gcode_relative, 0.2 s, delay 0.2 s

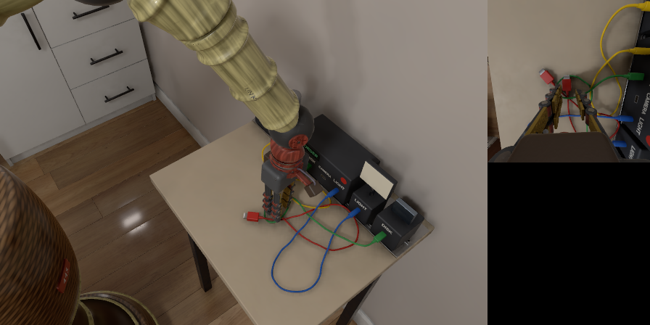R 641 173 44, -1 3 -100, 77 63 1, 30. Camera 541 -319 828, 2 63 -78, 100 -5 -1

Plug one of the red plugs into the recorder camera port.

G91 G1 X-0.1 Y0.3 Z-6.0
